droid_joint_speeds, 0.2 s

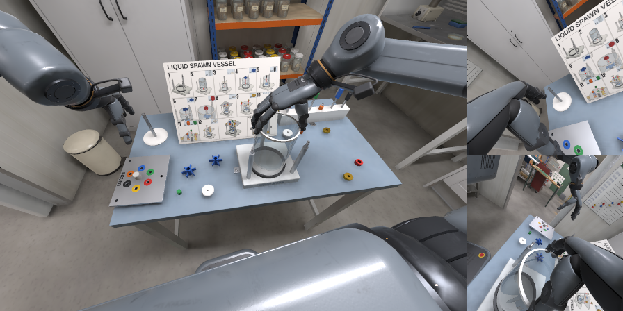R joints -30 109 29 115 -40 60 118, 405 -225 217, -1 1 -100, 25 97 1, 96, tips 17 -16 121, 30 110 121, 6 112 123, -18 107 122. L joints 81 85 -64 118 -106 76 -117, 520 177 222, 0 -1 -100, -99 -13 0, 96, tips 17 13 122, 29 -106 123, 6 -107 125, -18 -107 121. Torso joints 587. Base. Head -15 54. Camera 121 -19 533, 57 -15 -81, -26 -97 0

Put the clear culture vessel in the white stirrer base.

[-0.02, 0.01, -0.03, 0.02, 0.00, -0.05, -0.03, 0.00, 0.000, 0.000, 0.000, 0.000, 0.000, 0.000, 0.000, 0.000, 0.000, 0.000, 0.000, 0.000, 0.00, 0.00, 0.00, 0.00, 0.00, 0.00, 0.00, 0.00, 0.000, 0.000, 0.000, 0.000, 0.000, 0.000, 0.000, 0.000, 0.000, 0.000, 0.000, 0.000, 0.000, 0.000, 0.000, 0.00, 0.00, 0.00]
